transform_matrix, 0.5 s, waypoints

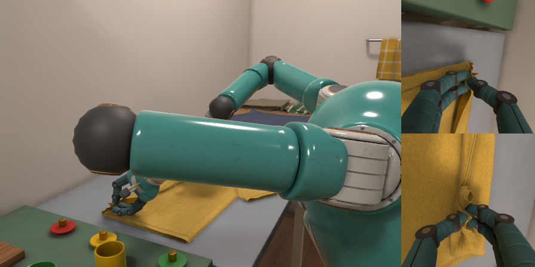R 512 -213 30, 46 -7 -88, 87 -13 47, 0, tips 0 -9 145, 12 3 146, -12 4 146. L 595 62 31, 74 -11 -67, 66 -12 74, 0, tips 0 6 146, 12 -6 147, -12 -5 146. Base. Camera 130 736 425, 33 -91 -26, -94 -34 -1
right matrix: 0.152 0.874 0.462 0.512 0.988 -0.132 -0.075 -0.213 -0.004 0.468 -0.884 0.030; gripper: 0.000; thumb: 0.000 -0.009 0.145; index: 0.012 0.003 0.146; middle: -0.012 0.004 0.146
left matrix: 0.164 0.656 0.737 0.595 0.986 -0.122 -0.110 0.062 0.017 0.745 -0.667 0.031; gripper: 0.000; thumb: 0.000 0.006 0.146; index: 0.012 -0.006 0.147; middle: -0.012 -0.005 0.146
base: 0.000 0.000 0.000

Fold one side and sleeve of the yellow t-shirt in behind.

right matrix: 0.152 0.878 0.455 0.523 0.988 -0.133 -0.074 -0.214 -0.005 0.461 -0.888 0.045; gripper: 0.001; thumb: 0.000 0.019 0.128; index: 0.012 -0.017 0.134; middle: -0.012 -0.019 0.133
left matrix: 0.155 0.650 0.744 0.602 0.988 -0.122 -0.099 0.061 0.026 0.750 -0.661 0.035; thumb: 0.000 -0.024 0.126; index: 0.012 0.018 0.134; middle: -0.012 0.016 0.134
